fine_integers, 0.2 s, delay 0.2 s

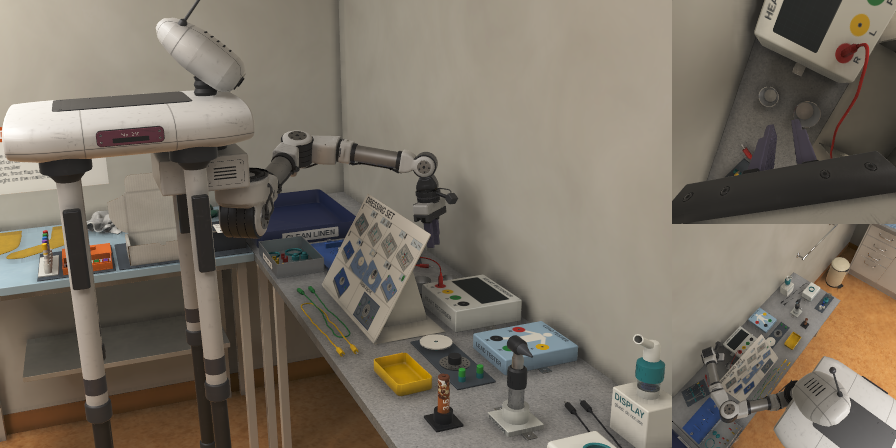R 796 98 136, 7 -9 -99, -79 -61 0, 22. Base. Camera -110 -1786 836, 30 91 -29, 95 -32 -3
79648,9794,13642,27670,-13661,1625,2246,0,0,0

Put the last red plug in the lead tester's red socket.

80021,18608,11834,26860,-11530,5648,2246,-11,-2,0
